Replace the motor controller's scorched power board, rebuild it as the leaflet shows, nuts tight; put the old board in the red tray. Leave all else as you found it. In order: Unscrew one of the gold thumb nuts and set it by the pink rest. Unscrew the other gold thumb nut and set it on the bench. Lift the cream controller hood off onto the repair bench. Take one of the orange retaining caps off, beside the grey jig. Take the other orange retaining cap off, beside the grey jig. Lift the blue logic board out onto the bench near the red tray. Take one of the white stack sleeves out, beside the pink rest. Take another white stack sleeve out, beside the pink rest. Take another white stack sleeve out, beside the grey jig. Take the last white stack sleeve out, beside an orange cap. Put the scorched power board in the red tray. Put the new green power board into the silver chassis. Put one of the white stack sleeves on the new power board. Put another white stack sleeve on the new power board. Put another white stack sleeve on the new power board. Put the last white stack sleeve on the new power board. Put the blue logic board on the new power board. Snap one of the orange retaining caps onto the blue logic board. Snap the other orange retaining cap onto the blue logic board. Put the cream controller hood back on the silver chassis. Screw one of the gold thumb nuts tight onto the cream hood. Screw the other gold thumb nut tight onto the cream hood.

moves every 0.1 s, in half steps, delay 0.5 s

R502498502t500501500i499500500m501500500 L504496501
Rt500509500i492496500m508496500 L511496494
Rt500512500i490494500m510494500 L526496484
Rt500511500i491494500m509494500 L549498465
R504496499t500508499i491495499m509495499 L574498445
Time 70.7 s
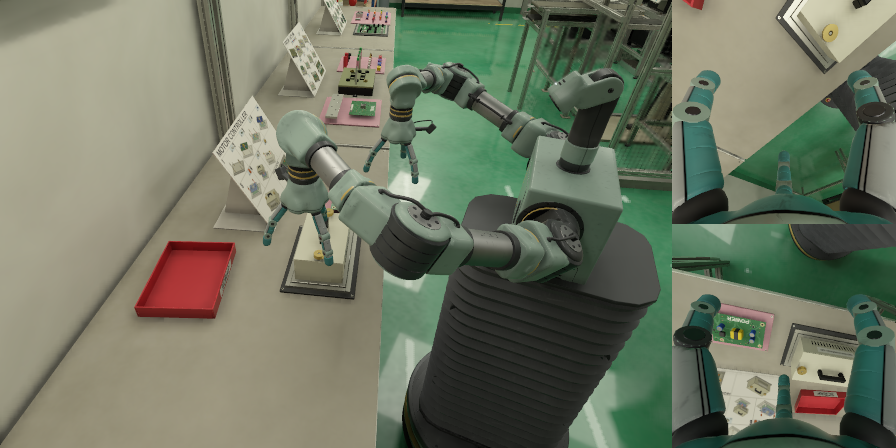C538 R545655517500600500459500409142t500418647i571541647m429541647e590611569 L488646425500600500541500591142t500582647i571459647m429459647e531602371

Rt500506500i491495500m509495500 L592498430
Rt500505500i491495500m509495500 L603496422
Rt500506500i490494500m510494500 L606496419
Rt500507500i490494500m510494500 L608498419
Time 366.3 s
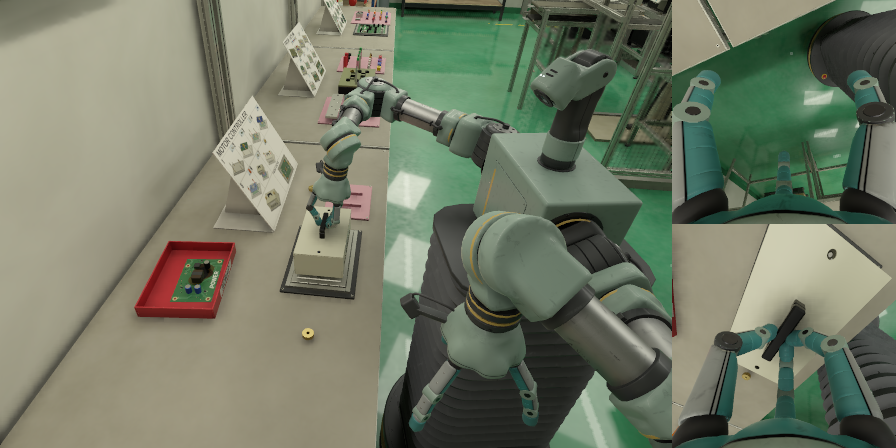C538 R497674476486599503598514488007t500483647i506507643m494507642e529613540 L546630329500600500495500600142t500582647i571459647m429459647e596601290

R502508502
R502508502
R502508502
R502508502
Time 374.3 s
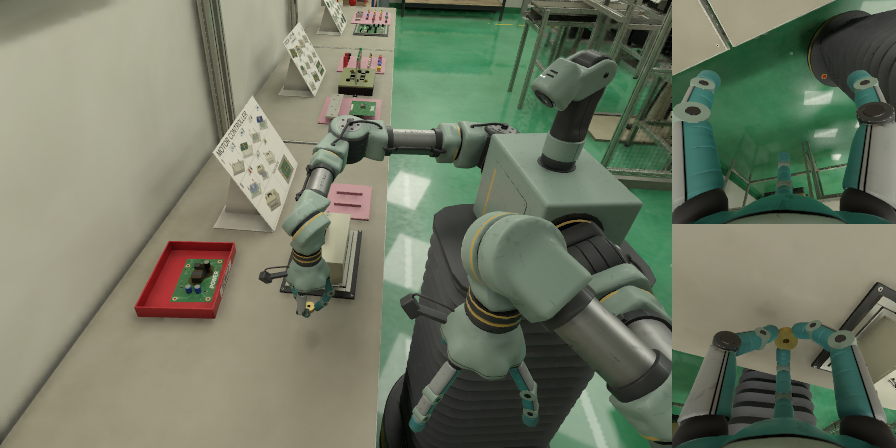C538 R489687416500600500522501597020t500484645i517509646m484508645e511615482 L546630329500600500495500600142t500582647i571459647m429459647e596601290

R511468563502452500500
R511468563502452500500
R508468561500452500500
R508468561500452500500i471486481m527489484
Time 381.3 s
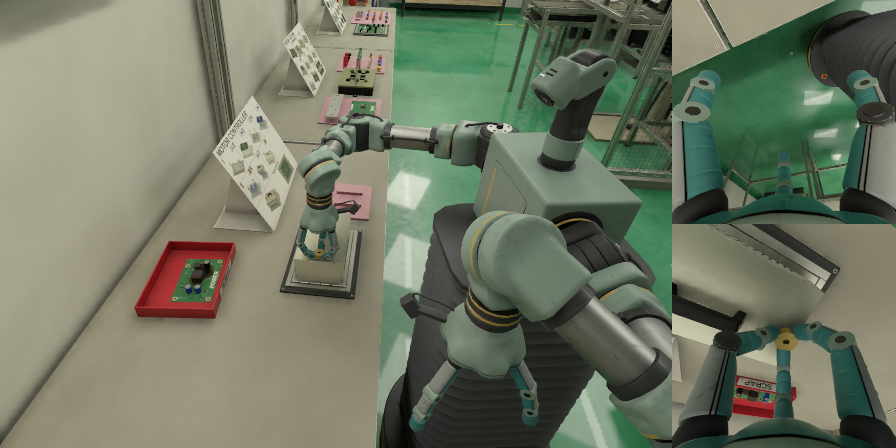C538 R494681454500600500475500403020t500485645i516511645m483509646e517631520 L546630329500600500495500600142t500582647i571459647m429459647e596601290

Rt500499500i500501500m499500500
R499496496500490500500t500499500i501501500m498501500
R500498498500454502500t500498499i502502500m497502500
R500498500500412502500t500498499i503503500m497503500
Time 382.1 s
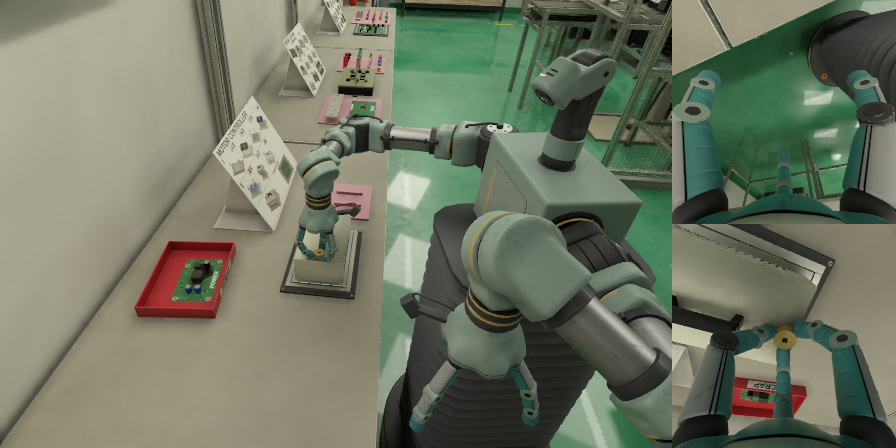C538 R493681454500600500471500404025t500481646i519511646m482510646e517631519 L546630329500600500495500600142t500582647i571459647m429459647e596601290

R503498504500364500500i501500501
R503498504500364500500
R503498504500364500500
R502496502500364500500
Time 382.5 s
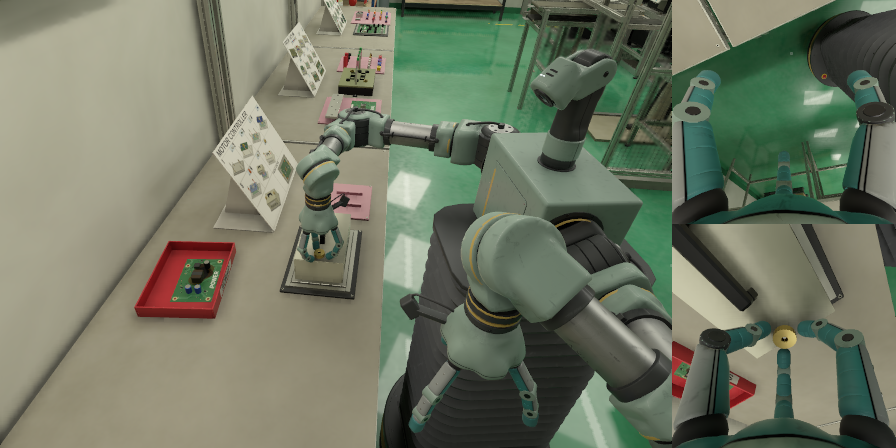C538 R493681453500600500536500407036t500474646i523514646m478513646e517626520 L546630329500600500495500600142t500582647i571459647m429459647e596601289

R502496502500364500500
R502498502500364500500
R500498502500364500500
R502498502500364500500
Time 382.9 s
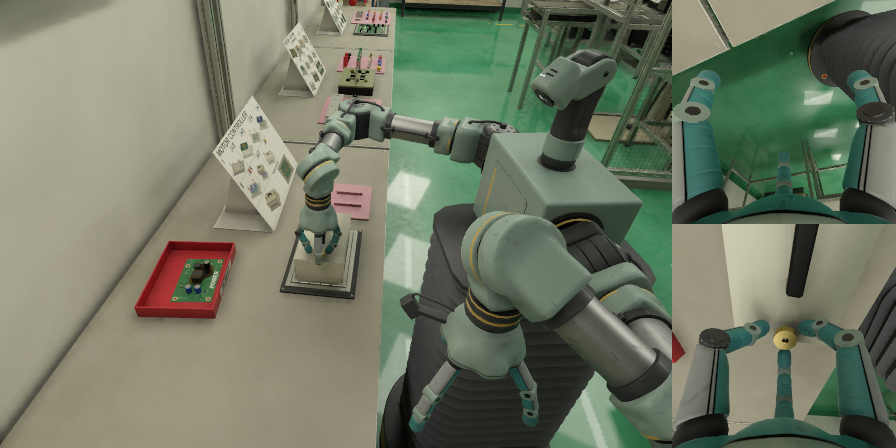C538 R493681453500600500592500461038t500473646i524514647m477514647e517620520 L546630329500600500495500600142t500582647i571459647m429459647e596601289

R502496502498364500500
R502498502498364500500
R502498502498364502500
R502498502500364502500
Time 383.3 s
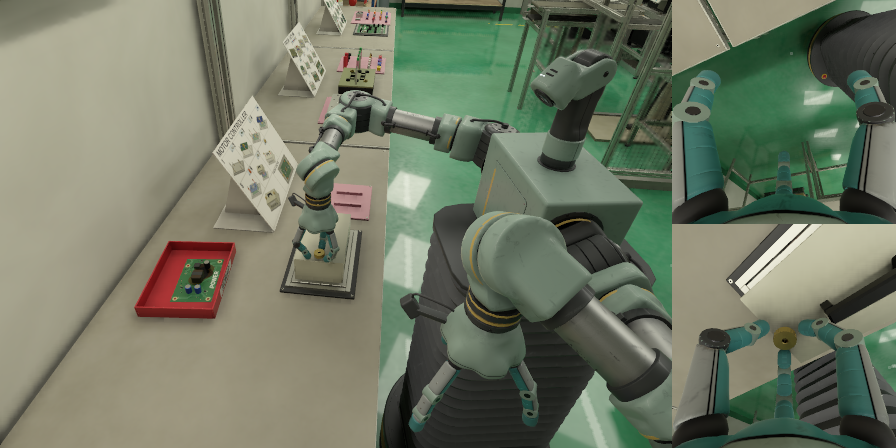C538 R493681453500600500593500538038t500473646i524514647m477514647e517615519 L546630329500600500495500600142t500582647i571459647m429459647e596601290

R502498502500364502500
R502498502500364500500
R500498502500364500500
R503496504500364500500
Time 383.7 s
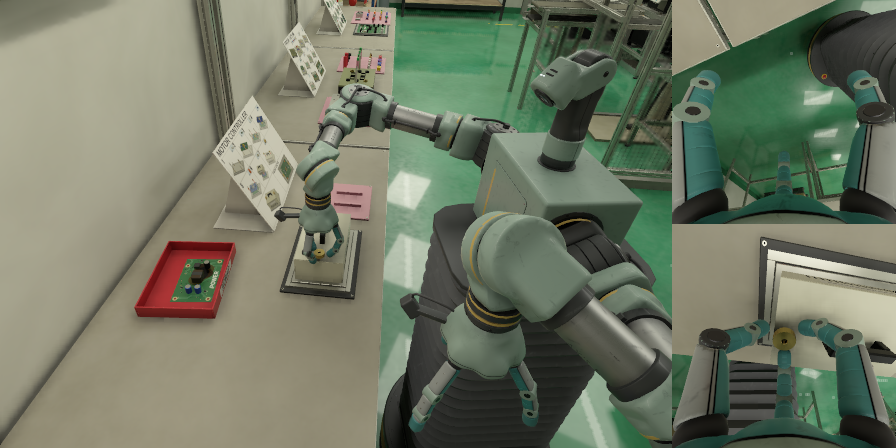C538 R493681453500600500538500593038t500473646i523514647m477514647e517610519 L546630329500600500495500600142t500582647i571459647m429459647e596601290

R503496504500364500500
R503496504500364502500
R502498502500364502500
R502498502500364502500
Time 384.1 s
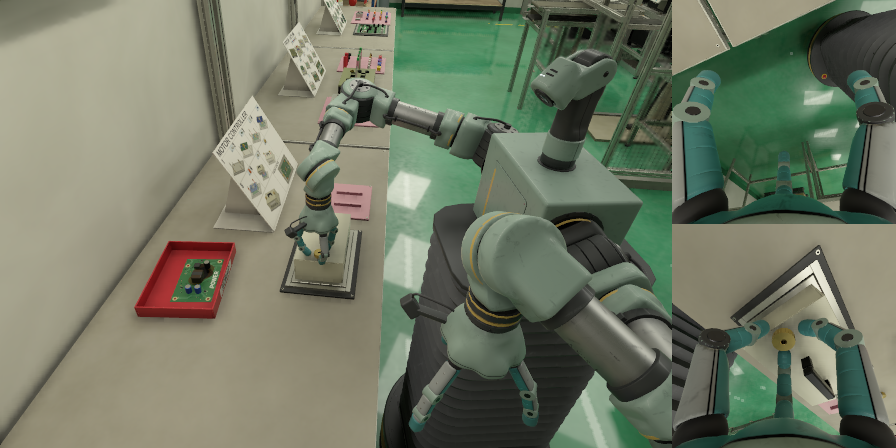C538 R493681453500600500461500592038t500473646i523514647m477514647e518607518 L546630329500600500495500600142t500582647i571459647m429459647e596601290

R502498502500364500500
R502498502502370500500
R500498502500408500500
R500498502500450500500
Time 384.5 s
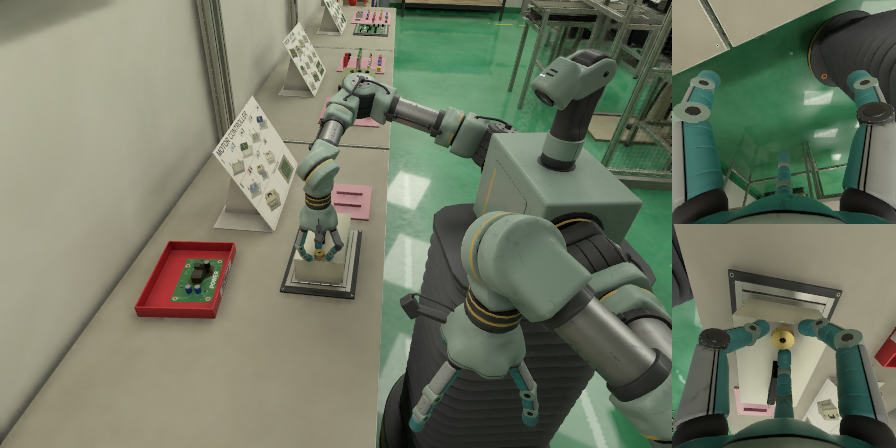C538 R493681453500600500407500536038t500473646i523514647m477514647e518603517 L546630329500600500495500600142t500582647i571459647m429459647e596601290

hold
hold
hold
hold
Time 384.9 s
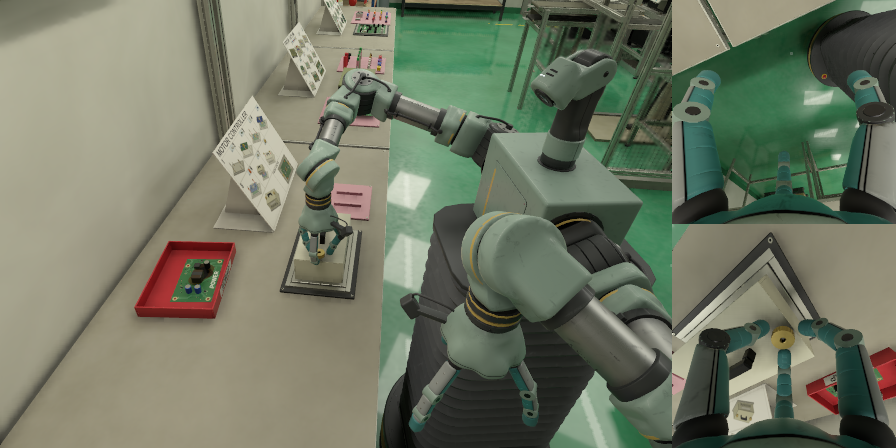C538 R493681453500600500408500461038t500473646i523514647m477514647e518601516 L546630329500600500495500600142t500582647i571459647m429459647e596601290

Rt500508500i495497500m504497500
Rt500510500
Rt500505500i495497500m505497500
Rt500499500i495497500m505497500
Rt500503499i497498499m503498499
Rt500511496i489493494m511494494
